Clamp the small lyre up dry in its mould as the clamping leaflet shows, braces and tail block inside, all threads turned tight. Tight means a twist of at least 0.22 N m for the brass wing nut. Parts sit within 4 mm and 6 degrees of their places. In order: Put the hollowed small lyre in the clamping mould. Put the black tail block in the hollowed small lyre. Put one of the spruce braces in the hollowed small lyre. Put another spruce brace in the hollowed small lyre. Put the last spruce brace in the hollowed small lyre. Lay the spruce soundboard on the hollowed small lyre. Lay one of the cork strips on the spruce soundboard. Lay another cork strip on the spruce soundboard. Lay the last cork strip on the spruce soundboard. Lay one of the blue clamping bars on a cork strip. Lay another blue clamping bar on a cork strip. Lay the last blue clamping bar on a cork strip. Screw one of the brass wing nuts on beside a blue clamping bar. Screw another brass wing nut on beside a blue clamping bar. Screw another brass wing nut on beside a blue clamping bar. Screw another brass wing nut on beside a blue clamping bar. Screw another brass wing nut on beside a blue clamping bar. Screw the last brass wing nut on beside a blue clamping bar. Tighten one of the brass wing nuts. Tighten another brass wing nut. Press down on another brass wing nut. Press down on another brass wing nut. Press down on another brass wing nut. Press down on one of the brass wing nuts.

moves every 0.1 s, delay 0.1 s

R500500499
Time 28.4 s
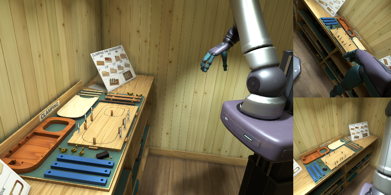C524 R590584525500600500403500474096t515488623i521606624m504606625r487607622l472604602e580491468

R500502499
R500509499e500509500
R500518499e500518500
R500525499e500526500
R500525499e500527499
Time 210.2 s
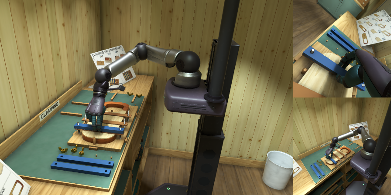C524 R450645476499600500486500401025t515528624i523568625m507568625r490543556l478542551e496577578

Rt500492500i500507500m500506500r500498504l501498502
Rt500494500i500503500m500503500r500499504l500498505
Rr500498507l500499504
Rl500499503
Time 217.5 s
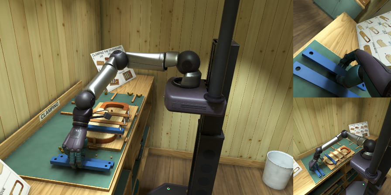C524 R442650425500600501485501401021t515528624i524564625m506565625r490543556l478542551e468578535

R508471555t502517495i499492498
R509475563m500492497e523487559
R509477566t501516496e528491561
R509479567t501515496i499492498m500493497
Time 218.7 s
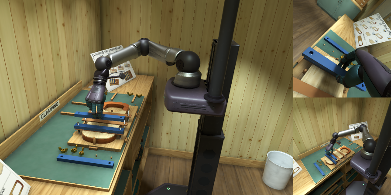C524 R451630485499600500485500401021t515528624i524564625m506564625r490543556l478542551e503570584

R507498549
R505509534
R503516520t501513496i499494498m500494497
R502515508t501513497
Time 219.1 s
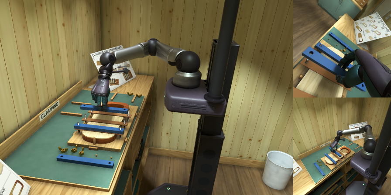C524 R453631497500600500485500401021t515528624i524564625m506564625r490543556l478542551e513573590

hold
Rt501517495i499492498m500492497
R501501500t502519494i499491498m500491497
R501500500
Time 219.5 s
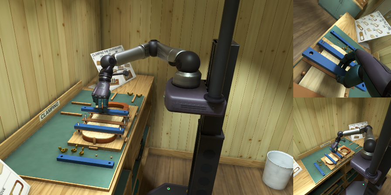C524 R453633498500600500485500401021t515528624i523564625m506565625r490543556l478542551e514574590

Rt502518495
Rt501516496m499492497
Rt501514496i499492498
Rt501513496i499493498m500493497
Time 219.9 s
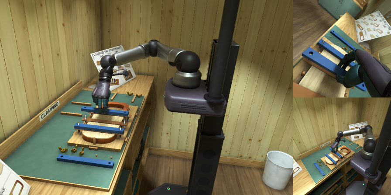C524 R453634498500600500485500401021t515528624i524564626m506564625r490543556l478542551e514574590

R501500499t501512497i499494498m500494498
Rt501511497i499495498m500495498
Rt501512497
R501499499t501514496i500494498m500494497
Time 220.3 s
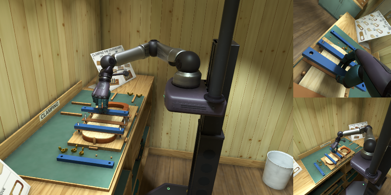C524 R453634498500600501485500401022t515528624i523565625m506565625r490543556l478542551e514574590

Rt501517495i499492498m500492497
Rt501519495i499491498m500491497
Rt502520494i499490498m499490497
R501501499i499490497
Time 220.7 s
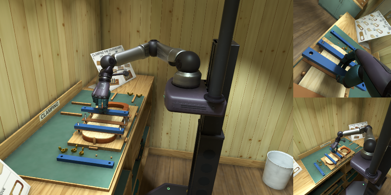C524 R453634498500600500485500401021t515529624i524564626m507565625r490543556l478542551e513574590

R501504499t501517495i499491498m499491497
R501507499500500501500t501514496i499493498m500493497
R501507499t501511497i499494498m500494497
R501506498t501509498i499495499m500495498e500507500
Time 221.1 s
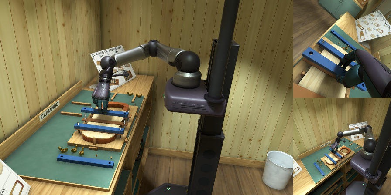C524 R453635498499600501485501401021t515528624i524564626m506565625r490543556l478542551e513574590

R501504497t501509498i499496499
R501504497t501511497i499495498
R501504498
R501504498
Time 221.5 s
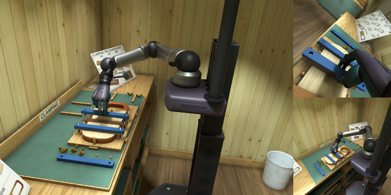C524 R453637497499600500485500401022t515528624i523564625m506565625r490543556l478542551e513576589

R501503498t501514496i499493498m500493497
R501502498t501519495i499491498m500491497
Rt502521493i499490497m499490496
R501500501
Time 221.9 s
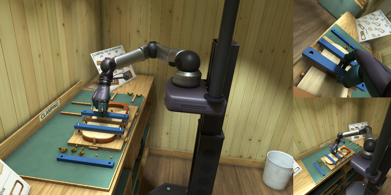C524 R453638497499600500485500401021t515528624i524564625m507564625r490543556l478542551e513576589

R501500503t501519494i499491497m499491496
Rt501517495i499492498m500492497
R501501502t501516495
R501501499
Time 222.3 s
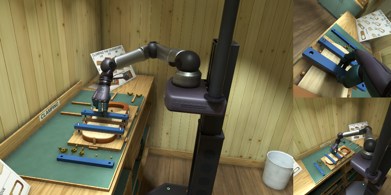C524 R453638497499600500485500401021t515529624i524565625m506565625r490543556l478542551e513576589

Rt501515496
R501501498i499492498
R501500499t501514496m500493497
Ri499493498
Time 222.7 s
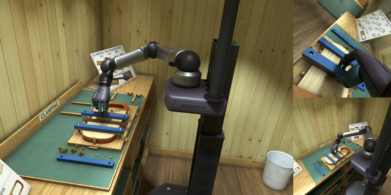C524 R453639497499600500485500401021t515528624i524564625m507565625r490543556l478542551e513576589

Rt501513496
hold
Ri499494498
Rt501516496i499493498
R501502500500501500500t502519495i499491498m499491497
R501506500t502520494i499491497
R501511500
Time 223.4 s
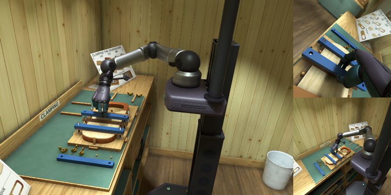C524 R453639497499600501485500401021t515528624i524564626m507565625r490543556l478542551e513577589

R501514500t502517495i498492497
R501514499t501515496i498493498m500492497e500509500
R501511499e500508500
Rt501508498i500496499m500496498e501508500
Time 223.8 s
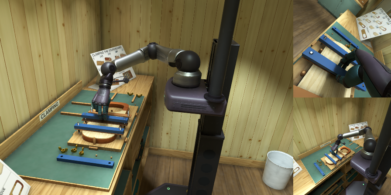C524 R453643497499600500484500401021t515528624i523564625m507564625r490543556l478542551e513579589

R501503500t500501500i501500500m499500500
Rt500498500i501502500m500502500
Rt500496500i500504500m500504500
Rt500494500i500507500m500507500r500499502l500499501
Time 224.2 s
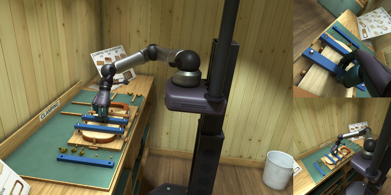C524 R453645497499600500484500401025t515526625i524566625m506566625r490543556l478542551e513580589

Rr500500504l500500503
Rt500497500i500503500r500499504l500499503
Rm500501500l501497504
Rr500497504l501498505
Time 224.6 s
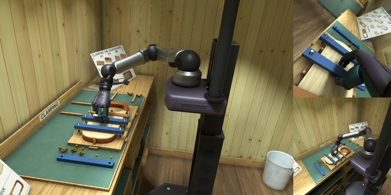C524 R453645497499600500484500401036t515521625i524572625m506573626r490542560l478541554e513580589

Rr500498504l500500503
Rl500500503
Rr500500502
Rr500500502
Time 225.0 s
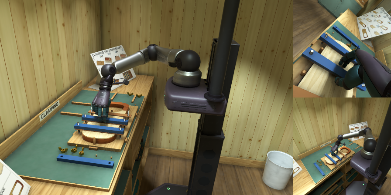C524 R453645497499600500484500401036t515521624i524572625m506573626r490540565l478539559e513580589

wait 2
R501487497t500499500i500501500m500501500
R500476492
R498473475
R497479457e467485481
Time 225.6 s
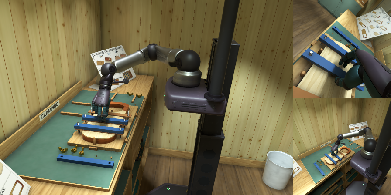C524 R452641496499600500484500401038t515520624i524573625m506573626r490540566l478539559e511577588

R495490441e454489470
R495498433e449493463
R494504430e448495457
R495507430e449497452
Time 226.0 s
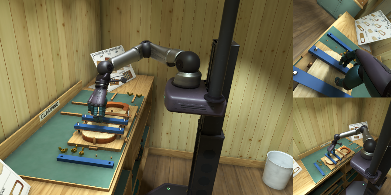C524 R450637478500600501484501401038t515520624i524573625m506574626r490540566l478539559e496573578

R495509430e452499449
R495509430499500500500e455500445
R495510431e459502443
R495510433
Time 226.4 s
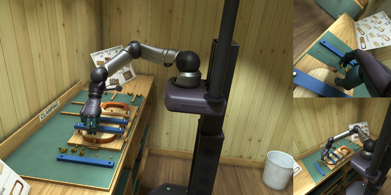C524 R447640457500600501484501401038t515520624i524573625m506574626r490540566l478539559e481573562

R496513438
R496515446e477510450
R498521461
R499523476
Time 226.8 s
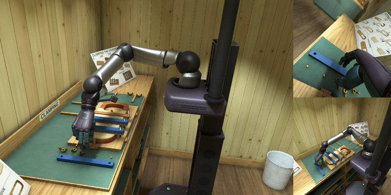C524 R445645437500600501484501401038t515520624i524573625m506574626r490540566l478539559e471575546

R500519489
hold
hold
hold
